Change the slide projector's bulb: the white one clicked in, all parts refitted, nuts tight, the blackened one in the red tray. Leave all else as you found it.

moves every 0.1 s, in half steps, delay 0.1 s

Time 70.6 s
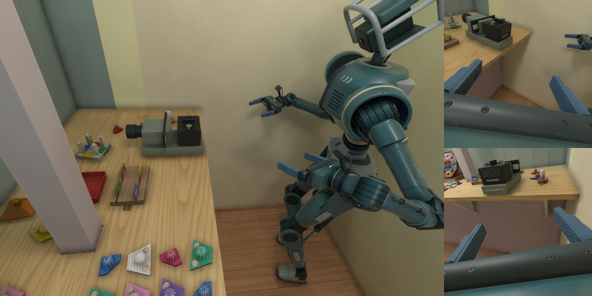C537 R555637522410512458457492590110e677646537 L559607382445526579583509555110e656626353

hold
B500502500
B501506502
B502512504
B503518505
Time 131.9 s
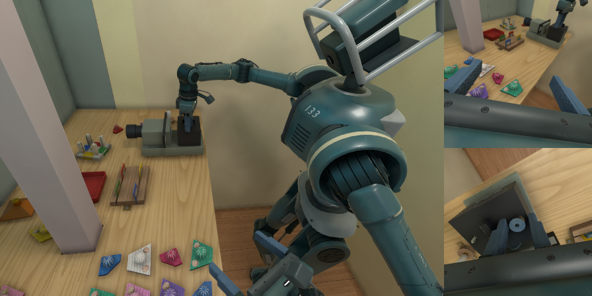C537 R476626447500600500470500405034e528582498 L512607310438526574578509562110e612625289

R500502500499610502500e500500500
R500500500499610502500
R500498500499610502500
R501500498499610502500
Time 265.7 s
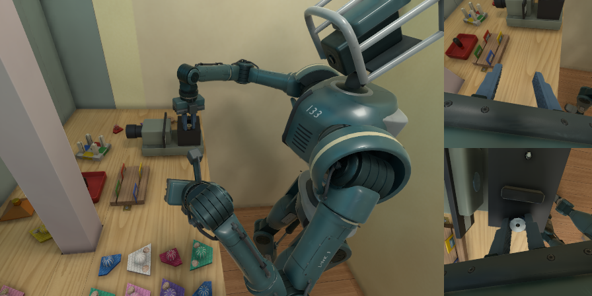C537 R476626447501600500595499530023e529582498 L479610356464554576593528524050e544640303

R499500502499610504500e505502506
R501500503499610504500
R501500503499610504500
R501500503499610504500
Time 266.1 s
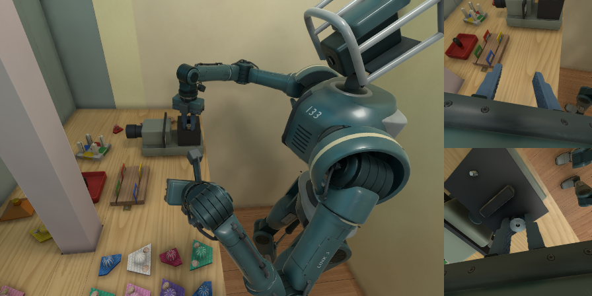C537 R476626447501600500587499451023e529583498 L479610356464554576593528524050e544640303

R501500503499610502500e503500503
R501500503501608503500
R501500503501608503500
R501500503501610503500
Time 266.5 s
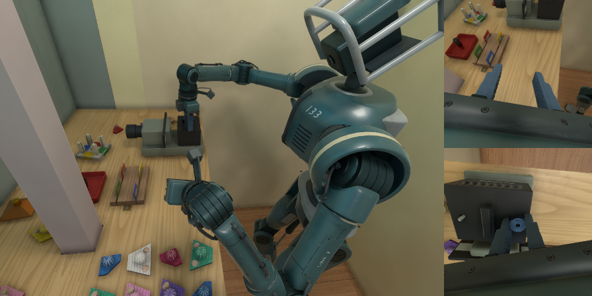C537 R476626447501600500523499403023e529584498 L479610356464554576593528524050e544640303

R502500501499606502500
R502500501499590502500e501498503
R502500501499574502500
R502500501499566502500
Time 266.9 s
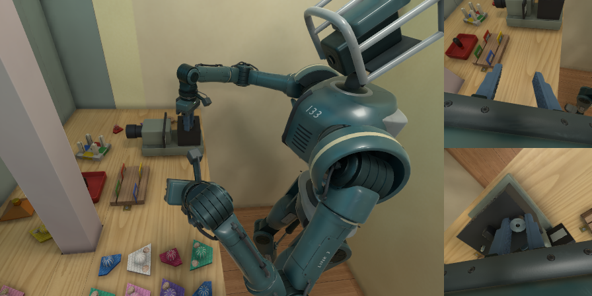C537 R476626447500600500453500412023e529584498 L479610356464554576593528524050e544640303

R502500501499564502500
R502500501499564502500
R502500501499564502500
R502500501499564502500
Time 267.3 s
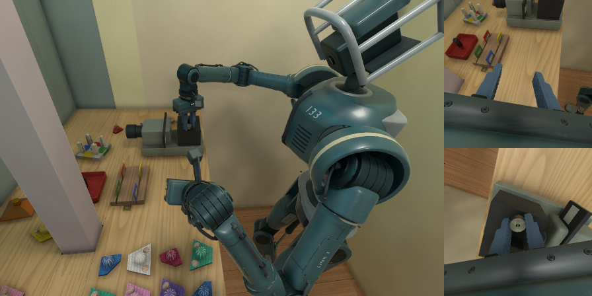C537 R476626447500600500417500444023e529585498 L479610356464554576593528524050e544640303

R502500501499564502500
R500500500499566502500
R500500500499566502500e503500503
R500500500499566502500
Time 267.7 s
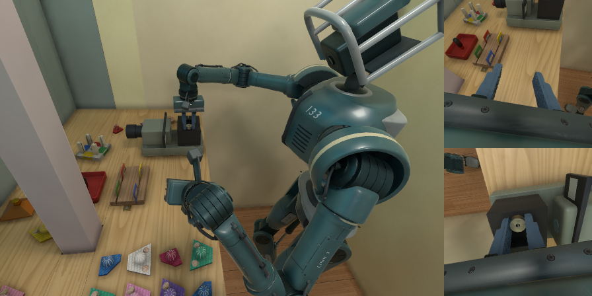C537 R476626447501600500401501489023e529586497 L479610356464554576593528524050e544640303

R500500500499562502500
R501500498497546501500
R500500500499532502500
R500500500499526502500
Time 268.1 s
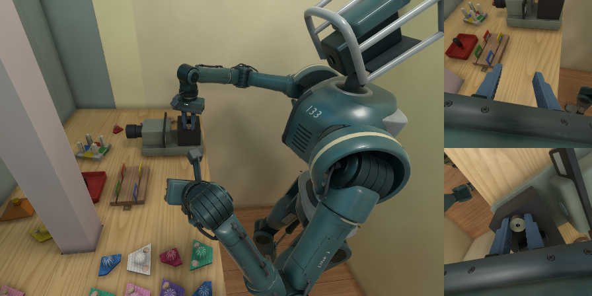C537 R476626447500600500404500527022e529587497 L479610356464554576593528524050e544640303

R500500500500494500500
hold
hold
hold
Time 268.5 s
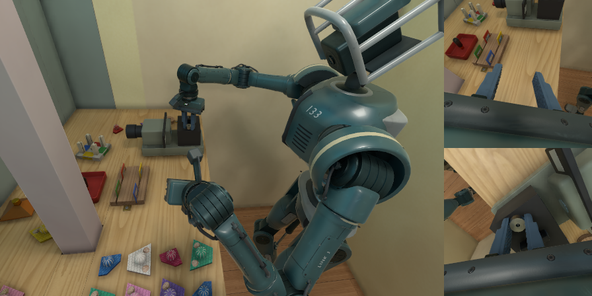C537 R476626447500600500404500528022e529587497 L479610356464554576593528524050e544640303

hold
R500500500500498500512
R500500500500494500500
R500500500500456500500
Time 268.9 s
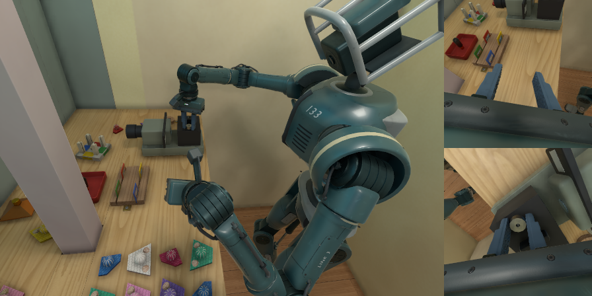C537 R476626447500600500404500526034e529587497 L479610356464554576593528524050e544640303

R500500500502420501479
R500500500502438501500
R500500500500480500500
R500500500500524500500
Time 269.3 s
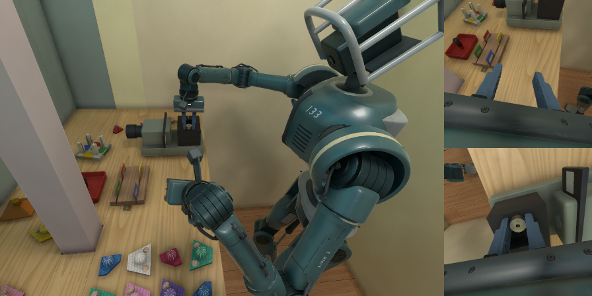C537 R476626447499600500401499488023e529587497 L479610356464554576593528524050e544640303

R500500500500554500500
R500500500498554499500e500500500
R500500500498540499510
R499500502500524500500
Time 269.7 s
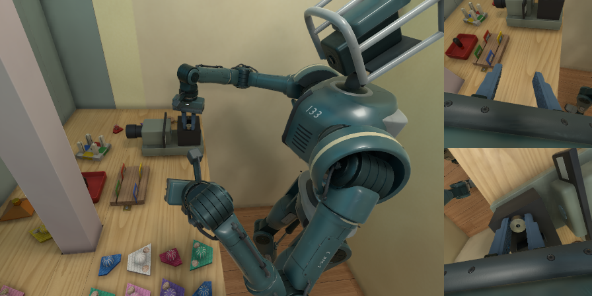C537 R476626447500600500402500522023e529587497 L479610356464554576593528524050e544640303

R500498500
R500490500
R500478500499498502500
R498458508500484500500e500462506
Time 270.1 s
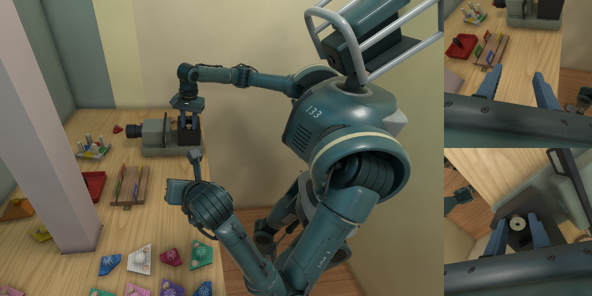C537 R476624448500600500403500525034e528586497 L479610356464554576593528524050e544640303

R497444518500466500500e503438511
R488448540500450500500e509442518
R481464561501438498500e514466517
R477486573501426498500e516486517
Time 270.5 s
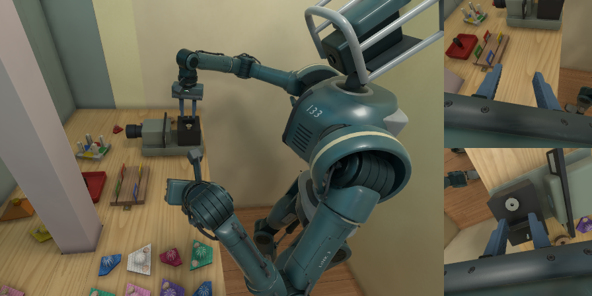C537 R473614456500600500400500491034e530576500 L480610356464554576593528524050e544640303

R476504572501418498500e517496518
R476516570501416498500
R477520566501416498500
R478526564503416499500
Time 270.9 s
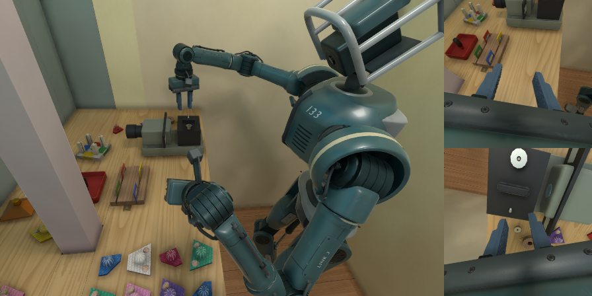C537 R468616471500600500424500435034e533576504 L479610356464554576593528524050e544640303

R479528561502414501500
R480532557500414500500
R483538555501414498500
R483544555501414498500e505506504
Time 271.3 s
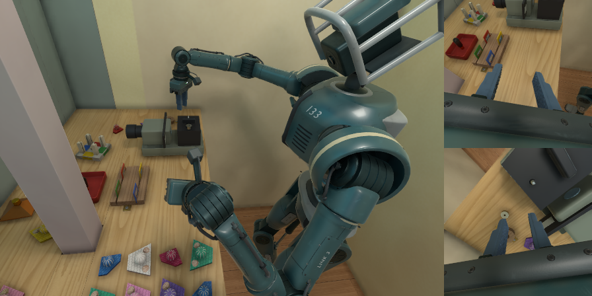C537 R464623484500600500478500402034e535578505 L479610356464554576593528524050e544640303

R482552551500416500500
R483562547500416500500
R486574540500418500500
R489576528502432501500
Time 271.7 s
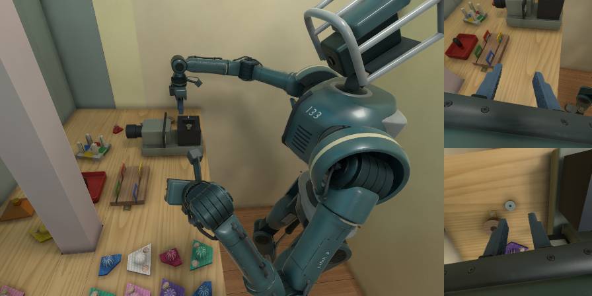C537 R460637494500600499539499408034e534583504 L479610356464554576593528524050e544640303

R493570517502448501500
R496550507500468500500
R499532502500484500500
R500514500500492500500
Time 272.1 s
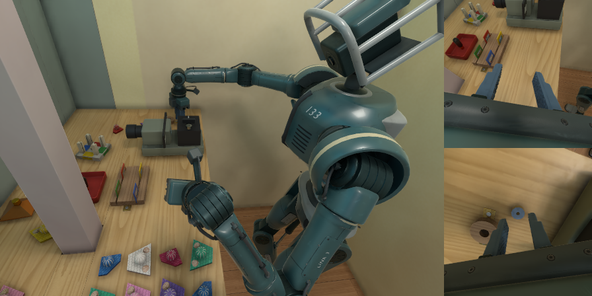C537 R460648497500600500562500422034e534587503 L479610356464554576593528524050e544640303

hold
hold
R502506501502504501500
R503514503
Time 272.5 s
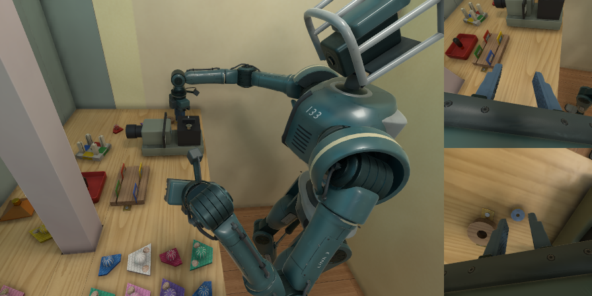C537 R460649497500600500563500422034e534588503 L479610356464554576593528524050e544640303

R503524503500502500500
R501528503
R500524500
R500518500
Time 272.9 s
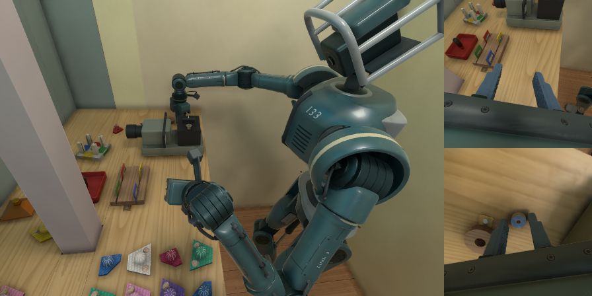C537 R460655497500600500562500422034e534590503 L479610356464554576593528524050e544640303

hold
hold
R501500498500500500480
hold
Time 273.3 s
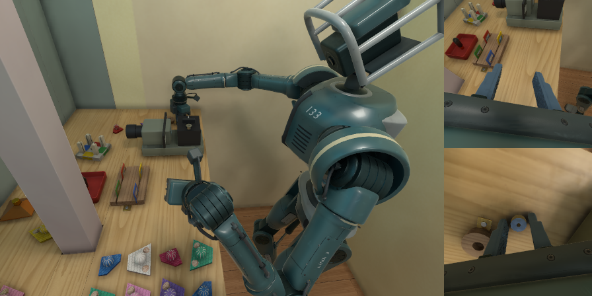C537 R460656497500600500562500422030e534591502 L479610356464554576593528524050e544640303

hold
hold
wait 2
R500490500500496500500
R500478500500488500500
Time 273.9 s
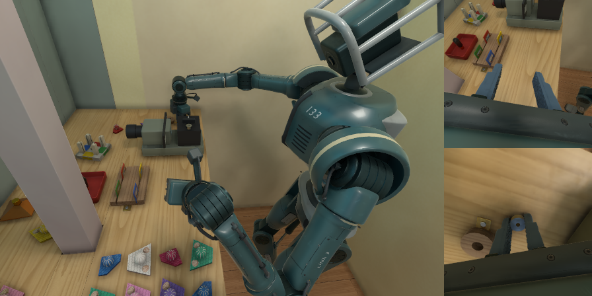C537 R460656497500600500562500422022e534590503 L479610356464554576593528524050e544640303

R501458496500466500500
R504442493500444500500
R505440489501428498500
R507444485501420498500
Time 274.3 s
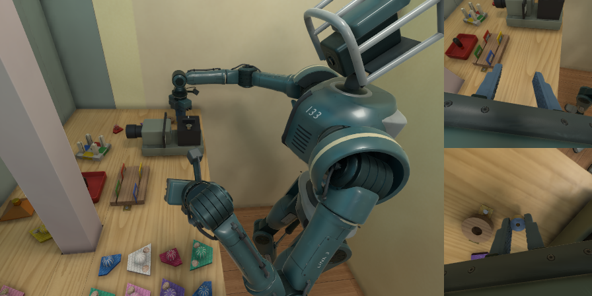C537 R461646496499600500583501445022e535586504 L479610356464554576593528524050e544640303

R508450481501416498500
R510456480501416498500e505478506
R511460478501416498500e505478506
R509464478500416500500e505482506
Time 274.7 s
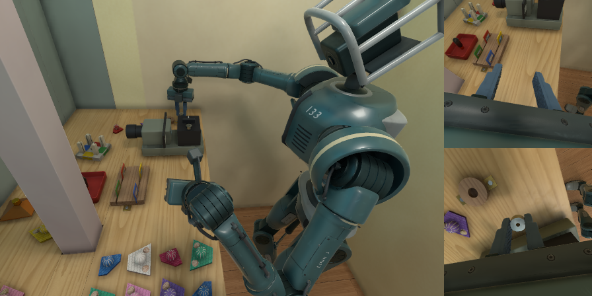C537 R463635492500600501600500504022e536581506 L479610356464554576593528524050e544640303

R512468476501416498500e505484506
R510464474501416498500
R513466473501416498500
R513468471498416499500
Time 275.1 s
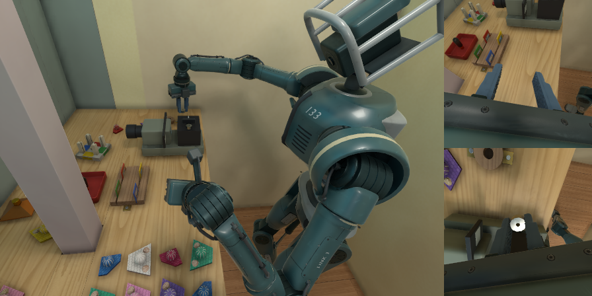C537 R465628486500600501578500563022e536578507 L479610356464554576593528524050e543640303

R515470471501416498500
R514470467501416498500
R516468463501416498500
R517468459501418498500e497482497
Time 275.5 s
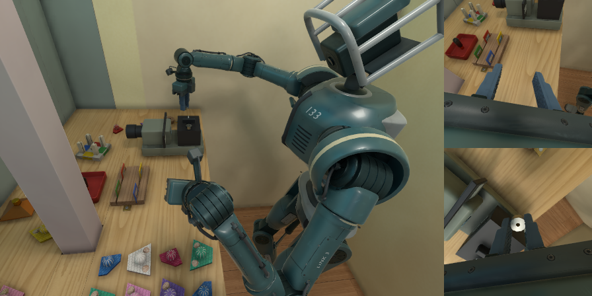C537 R468621479500600501525500597022e537576507 L479610356464554576593528524050e543640303

R520468456501424498500e497480497
R520474456501432498500
R514488467498454499500
R508502480498474499500
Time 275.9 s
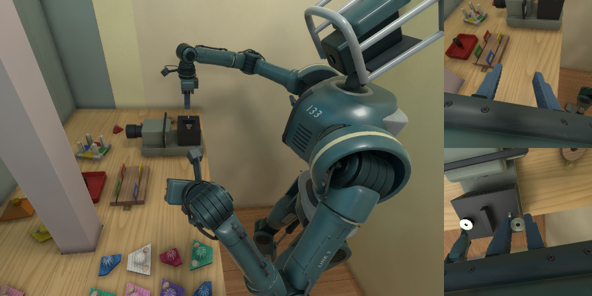C537 R472615470500600501471499596022e536574506 L479610356464554576593528524050e544640303

R504506493
R501504498
hold
hold
